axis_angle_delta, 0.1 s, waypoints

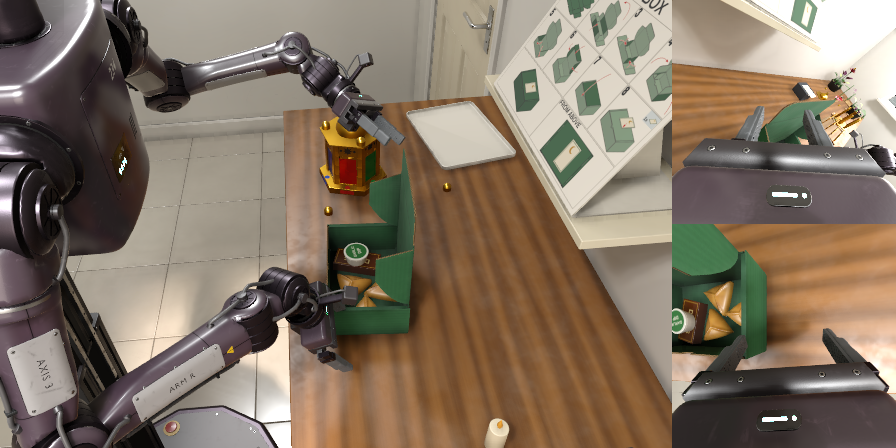R 421 -39 938, 43 20 -88, 2 -98 -21, 110. L 552 268 1159, 62 -72 -31, -55 -68 49, 56. Base. Camera 393 -678 1796, 3 74 -67, 100 -8 -4

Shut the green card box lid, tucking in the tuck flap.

right position: 0.0 -0.2 -0.6; rotation: -0.94 0.33 0.06 1.5
left position: 0.3 -2.5 3.5; rotation: -0.66 0.29 0.70 24.5
base: 0.0 0.0 0.0
